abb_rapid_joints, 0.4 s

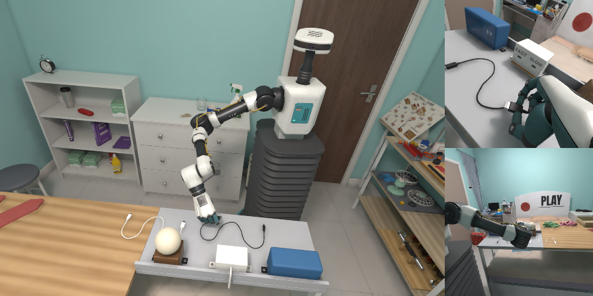R joints -7 64 99 89 -46 -9, 430 -419 35, -2 35 -93, 98 20 6, 4, tips 19 33 106, 21 60 108, 6 44 63, -10 41 57, -21 42 51. Torso joints 338. Base. Camera 1108 -478 842, -84 8 -54, 6 100 6
MoveAbsJ [-6.9,63.5,98.6,88.8,-46.4,-9.3], vmax, fine, tool0;
g_MoveTo 3.9;
Set_thumb [18.7,33.1,105.9];
Set_index [21.2,60.1,108.3];
Set_middle [6.1,43.8,63.5];
Set_ring [-9.6,40.9,56.8];
Set_little [-21.5,41.5,51.3];
Set_torso [337.8];
Set_base [0.0,0.0,0.0];

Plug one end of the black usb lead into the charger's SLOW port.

MoveAbsJ [-16.7,60.0,109.6,49.7,-35.0,40.8], vmax, fine, tool0;
g_MoveTo 0.0;
Set_thumb [18.2,39.0,102.5];
Set_index [19.3,52.9,103.8];
Set_middle [6.1,44.8,62.5];
Set_ring [-10.0,42.8,55.6];
Set_little [-21.5,41.6,50.3];
Set_base [0.0,-0.1,0.0];
